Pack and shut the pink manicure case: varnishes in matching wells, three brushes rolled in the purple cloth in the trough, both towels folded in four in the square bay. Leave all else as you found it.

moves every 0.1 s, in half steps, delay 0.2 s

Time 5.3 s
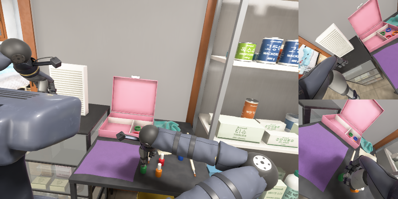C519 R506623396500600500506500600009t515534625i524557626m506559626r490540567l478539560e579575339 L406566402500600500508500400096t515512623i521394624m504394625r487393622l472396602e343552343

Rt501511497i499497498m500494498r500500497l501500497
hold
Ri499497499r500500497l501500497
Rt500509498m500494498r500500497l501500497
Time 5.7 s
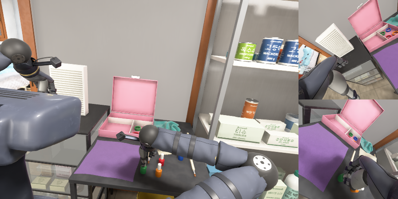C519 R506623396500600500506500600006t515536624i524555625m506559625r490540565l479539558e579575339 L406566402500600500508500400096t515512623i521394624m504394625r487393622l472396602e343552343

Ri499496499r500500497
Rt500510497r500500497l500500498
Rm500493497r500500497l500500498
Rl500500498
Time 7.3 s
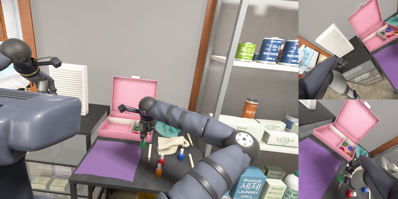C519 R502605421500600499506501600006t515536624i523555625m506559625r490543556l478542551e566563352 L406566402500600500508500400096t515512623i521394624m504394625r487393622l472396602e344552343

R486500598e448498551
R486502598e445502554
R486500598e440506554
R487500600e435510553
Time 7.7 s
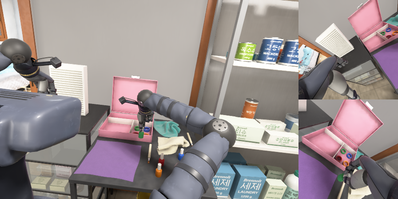C519 R499605443500600499506501600005t516536624i523555625m506559625r490543556l478542550e554562363 L406566402500600500508500400096t515512623i521394624m504394625r487393622l472396602e344552343

R487502600e429516552
R486502598e420520554
R485502594e416528552
R487500585e411530548
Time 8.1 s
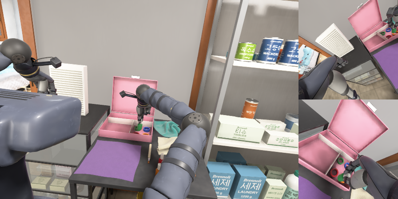C519 R496605464500600499506501600005t516536624i523555625m506559625r490543556l478542550e538565375 L406566402500600500508500400096t515512623i521394624m504394625r487393622l472396602e344552343

R490508576503502500500e408534540
R493526556
R497544537
R501550519
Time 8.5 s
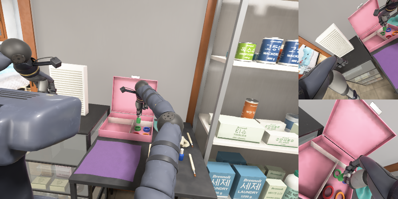C519 R494607481500600499507501600005t516536624i523555625m506559625r490543556l478542550e520573384 L406566402500600500508500400096t515512623i521394624m504394625r487393622l472396602e344552343

R499544506t499513495i500497499
R500526500
hold
hold
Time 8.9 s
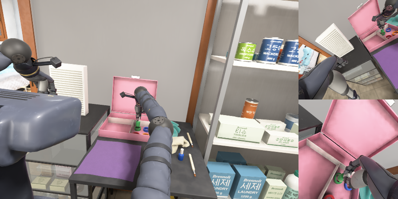C519 R493617485500600500507500600005t515537624i524555625m506559625r490543556l478542550e519577385 L406566403500600500508500400096t515512623i521394624m504394625r487393622l472396602e344552343

hold
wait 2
R501502502
R502506503m499490495
R500510503
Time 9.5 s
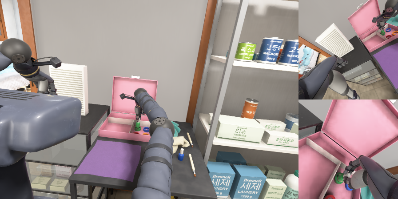C519 R494617485500600500507500600005t515537624i524555625m506560626r490543556l478542550e519577385 L406566402500600500508500400096t515512623i521394624m504394625r487393622l472396602e344552343

R498510501
R499512498
R502512499
R500512500
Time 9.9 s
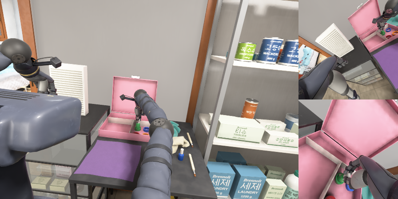C519 R493619485500600500507500600005t515537624i524554625m505559625r490543556l478542550e520578386 L406566402500600500508500400096t515512623i521394624m504394625r487393622l472396602e344552343

R500512500
hold
hold
hold
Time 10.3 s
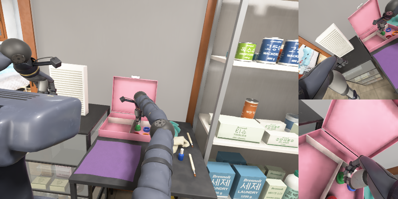C519 R493622485500600500507500600005t515537624i524554625m505559625r490543556l478542550e520579386 L406566403500600500508500400096t515512623i521394624m504394625r487393622l472396602e344552343

Rt498512496i499498499
R500500500t498509497m500492496
Rt500503499i500499500m500497499
Rt500499500i500501500m500501500
Rt500498500i500502500m500502500
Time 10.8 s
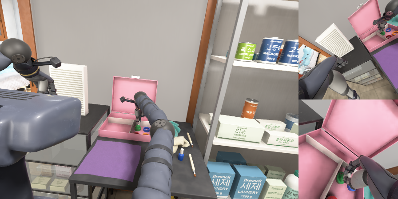C519 R494622485500600500507500600005t515536624i524554624m505560625r490543556l478542550e520579386 L406566402500600500508500400096t515512623i521394624m504394625r487393622l472396602e344552343

Rt500497500i500504500m500503500
Rt500496500i500505500m500504500
Rt500491500i500512501m500509500r500498504l500498504
Rt500492500m501506500r500499503l500499503
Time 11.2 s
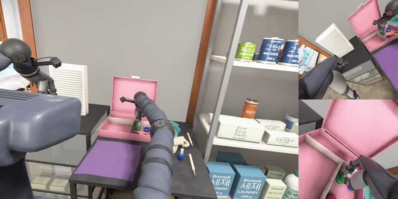C519 R493622485500600500507500600013t515533624i524558625m505563626r490543556l478542550e520579386 L406566402500600500508500400096t515512623i521394624m504394625r487393622l472396602e344552343

Rt500494500r500498507l501498505
Ri500503500r500500504l501499502
Rr500500504l500500502
Rr500500502l500500502
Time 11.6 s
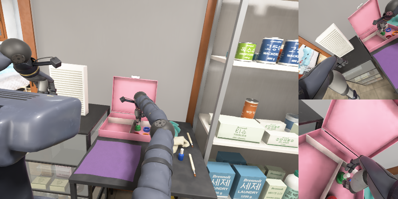C519 R493622485500600500507500600028t515525624i524568625m506569626r490541562l478540555e520579386 L406566402500600500508500400096t515512623i521394624m504394625r487393622l472396602e344552343

Rr500500502
Rr500500502
Rl501500502
Rr500499501
hold
R500496500
R500478500
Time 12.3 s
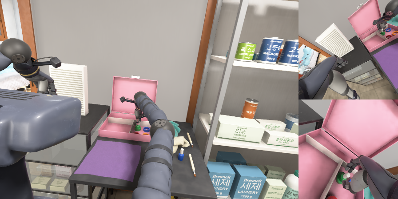C519 R493622485500600500507500600029t515525624i524569625m506569626r490541566l479540559e520579386 L406566402500600500508500400096t515512623i521394624m504394625r487393622l472396602e344552343

R500456497l500499501
R508440490
R519440479e521462485
R540458460
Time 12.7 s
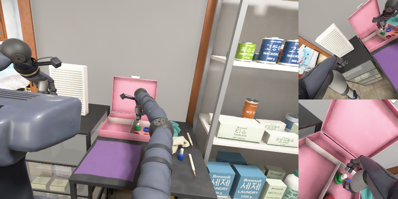C519 R494614485500600500507500600029t515525624i524569625m506569626r490540566l479539560e520576385 L406566403500600500508500400096t515512623i521394624m504394625r487393622l472396602e344552343

R559482439
R569496427
R567498426
R566500427e595490440
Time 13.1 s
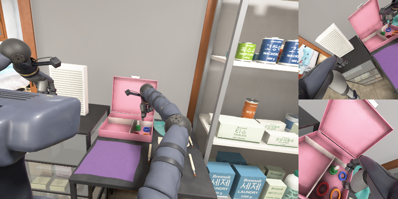C519 R505608473500600501507499600029t515525624i524569625m506569626r490540566l479539560e539569376 L406566402500600500508500400096t515512623i521394624m504394625r487393622l472396602e344552343

R567500426e587492436
R569500427
R570500426
R569500427
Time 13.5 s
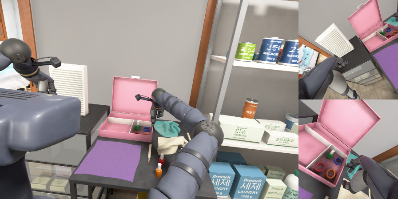C519 R520608457500600501507499600029t515525624i524569625m506569626r490540566l479539560e559568363 L406566402500600500508500400096t515512623i521394624m504394625r487393622l472396602e343552343

R569500427
R569500427
R567500426e554528428
R567500428
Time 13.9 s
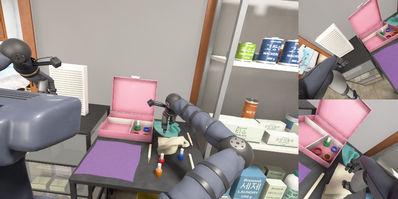C519 R535608441500600501507499600029t515525624i524569625m506569626r490540566l479539560e574574348 L406566402500600500508500400096t515512623i521394624m504394625r487393622l472396602e344552343

R565502429
R558514437
R549530448
R530544469
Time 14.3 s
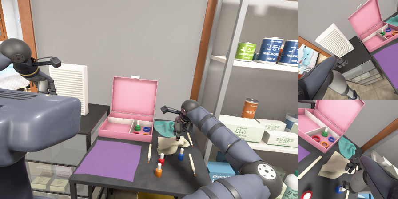C519 R548609426500600501507499600029t515525624i524569625m506569626r490540566l479539560e583583333 L406566402500600500508500400096t515512623i521394624m504394625r487393622l472396602e344552343

R511552488
R500552497
R500548500
R500528500
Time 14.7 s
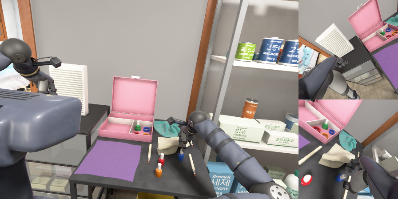C519 R552620422500600500507500600029t515525624i524569625m506569626r490540566l479539560e586590327 L406566402500600500508500400096t515512623i521394624m504394625r487393622l472396602e344552343

hold
hold
hold
hold
Rt500503500i500496500m500495500
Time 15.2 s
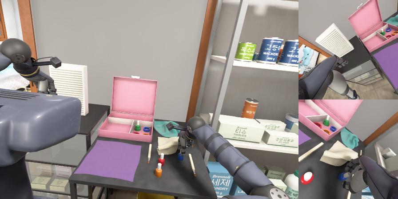C519 R552623422500600500507500600029t515525624i524569625m506569626r490540566l479539560e586591327 L406566402500600500508500400096t515512623i521394624m504394625r487393622l472396602e344552343

Rt500504500i500495500
Rt500504500i500495500m500494500
Rt500504500i500495500m500494500
R500500500t500504500i500495500m500494500
Ri500495500m500494500
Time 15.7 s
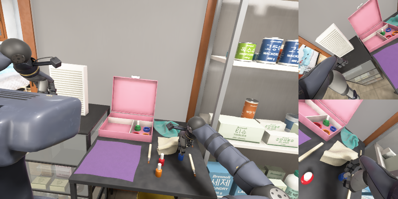C519 R552623422500600500507500600019t515529624i524563625m506562626r490540566l479539560e586591327 L406566402500600500508500400096t515512623i521394624m504394625r487393622l472396602e344552343

Rt500503500i500495500m500494499
Rt500504500i500495500m500494499
Rt500499500i500494500m500500499
Ri500494500
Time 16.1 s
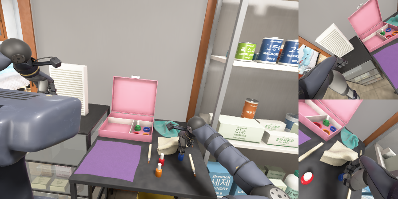C519 R552623422500600500507500600010t515532625i524557626m506557626r490540566l479539560e586591327 L406566402500600500508500400096t515512623i521394624m504394625r487393622l472396602e344552343

Rt500503499i500498499m500498499
Rt500509498i499499499m500495499r500500499l500501499
Rt501511498i499499499m500494499r500500497l501500497
Rt501511498i499497499m499494498l501501497
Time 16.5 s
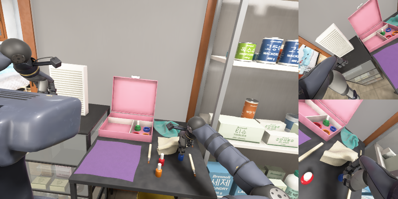C519 R552623422500600500507500600008t515532624i524554625m507557625r490540566l478539560e586591327 L406566402500600500508500400096t515512623i521394624m504394625r487393622l472396602e344552343

Rt501510497i499496498m499493497r500500497
Ri499495498r500500497l501500497
Rt500510497l500500498
Rr500500497l500500498
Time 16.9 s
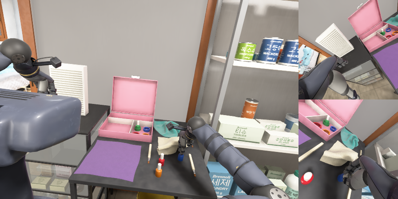C519 R552623422500600500507500600007t516534624i524554625m506556626r490540562l479540556e586591327 L406566402500600500508500400096t515512623i521394624m504394625r487393622l472396602e344552343

Rr500501497l500500498
R500496500
R500478500r500501498l500501498
R500454500
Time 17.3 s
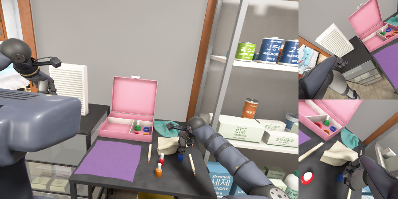C519 R552623422500600500507500600006t516534624i524554625m506556626r490541558l479540553e586591327 L406566402500600500508500400096t515512623i521394624m504394625r487393622l472396602e344552343

R500436500
R498428504t500509497i499497498m500493496r500501499l500501499e490466517
R485432518e484454526
R474442536
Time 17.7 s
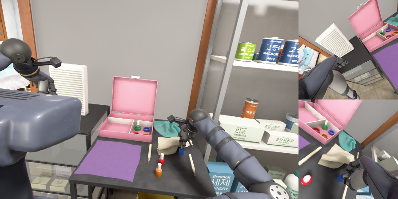C519 R552611422500600500507500600006t516533624i524554625m506556626r490541557l478541552e585586329 L406566402500600500508500400096t515512623i521394624m504394625r487393622l472396602e344552343

R459468556i499497500r499501499
R449488573
R445498578
R445500578t500512497i499495498m499492496
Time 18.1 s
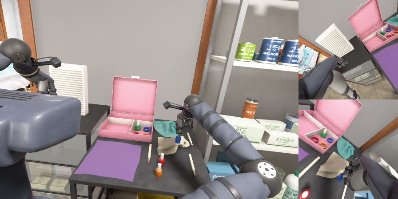C519 R544603434500600500507500600007t516533624i524554625m506556625r490543556l478541551e578576340 L406566402500600500508500400096t515512623i521394624m504394625r487393622l472396602e344552343

R444500576t500513496m499491496e444466566
R444500576t500514496
R445498578
R445500578
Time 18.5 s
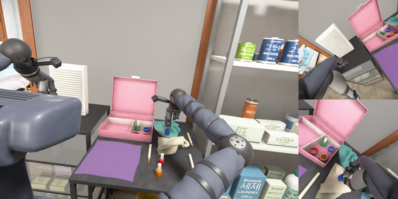C519 R532603450500600499507501600006t515534624i524554625m506556625r490543556l478541551e566569355 L406566402500600500508500400096t515512623i521394624m504394625r487393622l472396602e344552343

R445500578
R445500578e417496563
R445500578e408500560
R447500577
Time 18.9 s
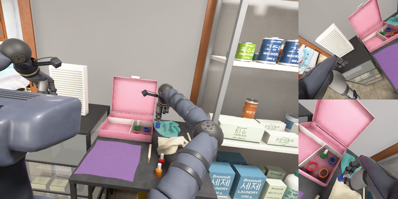C519 R520603467500600499507501600006t516534624i524554625m506556625r490543556l478541551e549568370 L406566402500600500508500400096t515512623i521394624m504394625r487393622l472396602e344552343

R452510571
R459522560
R475538537t499513496m500490495
R490548514
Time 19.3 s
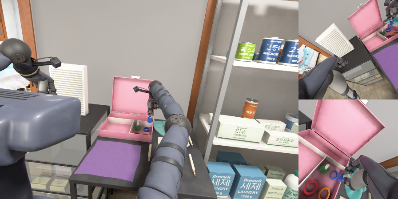C519 R509605483500600499507501600006t516534624i524554625m506556625r490543556l478541551e527572382 L406566403500600500508500400096t515512623i521394624m504394625r487393622l472396602e344552343

R501550502
R503544500
R500526500
hold
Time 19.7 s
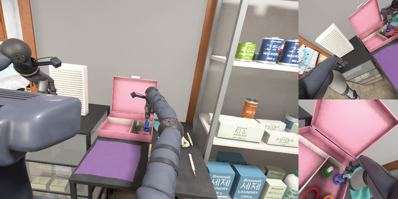C519 R508616484500600500507500600006t515534624i524554625m507556625r490543556l478541551e528577383 L406565402500600500508500400096t515512623i521394624m504394625r487393622l472396602e344552343

hold
hold
hold
hold
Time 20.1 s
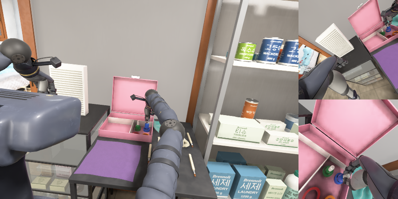C519 R508617484500600500507500600006t515534624i524554625m507556625r490543556l478541551e529577383 L406566402500600500508500400096t515512623i521394624m504394625r487393622l472396602e344552343

R498502501
R498506501
R498510501
R500512500
R502512499
R502512499
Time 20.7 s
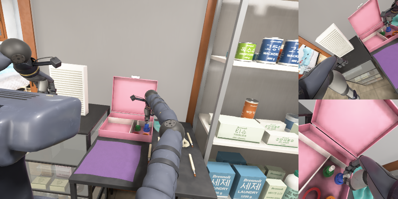C519 R508618485500600500507500600006t515534624i524554625m507556625r490543556l478541551e529578384 L406566402500600500508500400096t515512623i521394624m504394625r487393622l472396602e344552343

R500512500
R500512500
hold
hold
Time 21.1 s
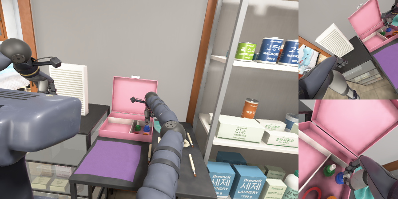C519 R508621485500600500507500600006t515534624i524554625m507556625r490543556l478541551e530579384 L406566402500600500508500400096t515512623i521394624m504394625r487393622l472396602e344552343

hold
hold
Rt499510497i499497499m499492496
R500500500t500503499i500499500m500497499
Rt500499500i500501500m500501500e497492500
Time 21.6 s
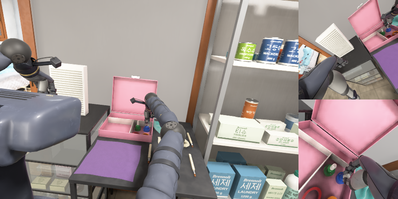C519 R508622485500600500507500600006t515534624i524554625m506556625r490543556l478541551e530579384 L406566402500600500508500400096t515512623i521394624m504394625r487393622l472396602e344552343

Rt500498500i500502500m500502500
Rt500497500i500504500m500503500
Rt500496500i500504500m500504500
Rt500491500i500513500m500511500r500499502l500499502
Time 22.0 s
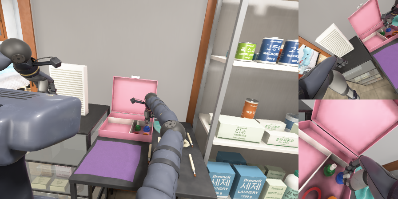C519 R508622485500600500507500600011t515531624i524556625m506559626r490543556l478541551e530578383 L406566402500600500508500400096t515512623i521394624m504394625r487393622l472396602e344552343

Rt500494500r500498506l501498506
Rt500497500r500499504
Rr500500503l500500502
Rr500500502l500500502
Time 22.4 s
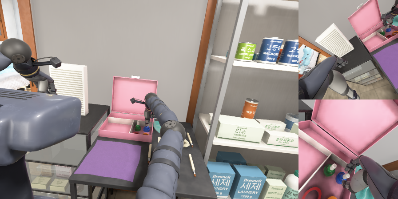C519 R508622485500600500507500600030t515524624i524568625m506569626r490541561l479539556e530578383 L406566402500600500508500400096t515512623i521394624m504394625r487393622l472396602e343552343

hold
Rr500500502
Rr500500502l501500502
Rr500500502
Rr500500502
hold
R500496500r500499501
R499476498
R500454497
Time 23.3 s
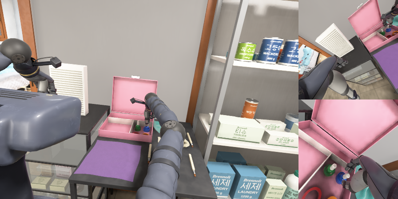C519 R508622485500600500507500600030t515524624i524569625m506569626r490541565l479539560e529578383 L406566402500600500508500400096t515512623i521394624m504394625r487393622l472396602e343552343

R504440488
R506440474
R515458448
R522482423e592464447
